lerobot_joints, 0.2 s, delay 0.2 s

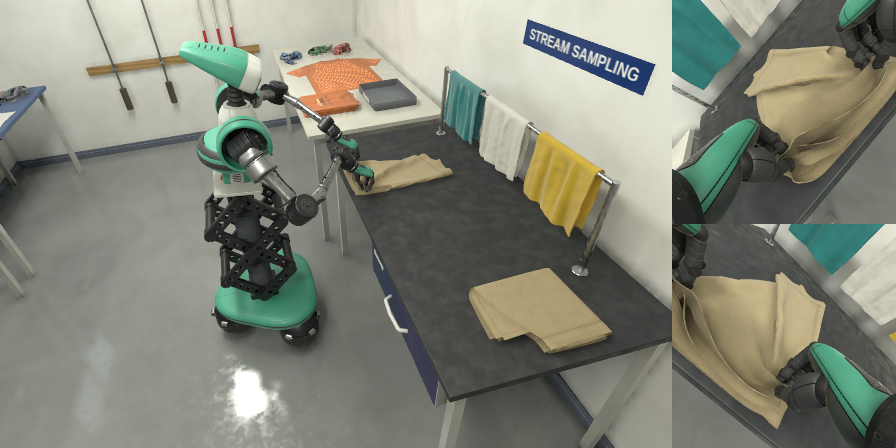R joints 39 35 -50 110 20 -76 47, 505 -91 819, 1 0 -100, 99 14 1, 0, tips 14 39 124, 21 54 126, 1 53 126, -12 47 122, -28 49 109. L joints 78 53 -93 112 40 -54 58, 504 125 827, 0 1 -100, -95 30 0, 0, tips 18 -42 125, 21 -58 127, 4 -56 126, -13 -48 122, -27 -50 109. Torso joints 250. Base. Camera 87 -1561 1830, 15 77 -62, 97 -24 -7
{"right_j1.pos": 38.7, "right_j2.pos": 35.0, "right_j3.pos": -50.4, "right_j4.pos": 110.3, "right_j5.pos": 20.3, "right_j6.pos": -75.5, "right_j7.pos": 46.6, "right_grip.pos": 0, "right_thumb_x.pos": 14.4, "right_thumb_y.pos": 39.2, "right_thumb_z.pos": 124.3, "right_index_x.pos": 20.9, "right_index_y.pos": 53.8, "right_index_z.pos": 126.0, "right_middle_x.pos": 0.7, "right_middle_y.pos": 53.3, "right_middle_z.pos": 125.6, "right_ring_x.pos": -12.3, "right_ring_y.pos": 47.2, "right_ring_z.pos": 121.9, "right_little_x.pos": -27.6, "right_little_y.pos": 49.1, "right_little_z.pos": 109.1, "left_j1.pos": 77.7, "left_j2.pos": 52.8, "left_j3.pos": -93.2, "left_j4.pos": 112.1, "left_j5.pos": 40.4, "left_j6.pos": -53.8, "left_j7.pos": 57.6, "left_grip.pos": 0, "left_thumb_x.pos": 17.7, "left_thumb_y.pos": -42.2, "left_thumb_z.pos": 124.8, "left_index_x.pos": 21.1, "left_index_y.pos": -57.6, "left_index_z.pos": 126.6, "left_middle_x.pos": 3.8, "left_middle_y.pos": -55.9, "left_middle_z.pos": 125.6, "left_ring_x.pos": -12.7, "left_ring_y.pos": -48.3, "left_ring_z.pos": 121.7, "left_little_x.pos": -27.3, "left_little_y.pos": -50.3, "left_little_z.pos": 109.5, "t1.pos": 250.5, "forward.pos": 0.0, "left.pos": 0.0, "turn_left.pos": 0.0}

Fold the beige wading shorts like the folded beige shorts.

{"right_j1.pos": 39.0, "right_j2.pos": 35.8, "right_j3.pos": -49.5, "right_j4.pos": 112.5, "right_j5.pos": 19.4, "right_j6.pos": -75.8, "right_j7.pos": 47.0, "right_grip.pos": 0, "right_thumb_x.pos": 20.5, "right_thumb_y.pos": 79.5, "right_thumb_z.pos": 101.2, "right_index_x.pos": 19.1, "right_index_y.pos": 29.9, "right_index_z.pos": 114.1, "right_middle_x.pos": 4.5, "right_middle_y.pos": 40.4, "right_middle_z.pos": 118.9, "right_ring_x.pos": -12.3, "right_ring_y.pos": 47.7, "right_ring_z.pos": 121.9, "right_little_x.pos": -27.5, "right_little_y.pos": 49.0, "right_little_z.pos": 109.1, "left_j1.pos": 78.2, "left_j2.pos": 54.1, "left_j3.pos": -91.9, "left_j4.pos": 113.8, "left_j5.pos": 39.0, "left_j6.pos": -53.6, "left_j7.pos": 58.1, "left_grip.pos": 0, "left_thumb_x.pos": 21.3, "left_thumb_y.pos": -83.0, "left_thumb_z.pos": 99.7, "left_index_x.pos": 19.1, "left_index_y.pos": -31.4, "left_index_z.pos": 114.3, "left_middle_x.pos": 4.7, "left_middle_y.pos": -43.6, "left_middle_z.pos": 119.3, "left_ring_x.pos": -12.6, "left_ring_y.pos": -48.1, "left_ring_z.pos": 121.6, "left_little_x.pos": -27.2, "left_little_y.pos": -50.2, "left_little_z.pos": 109.4, "t1.pos": 250.4, "forward.pos": 0.1, "left.pos": 0.0, "turn_left.pos": 0.0}
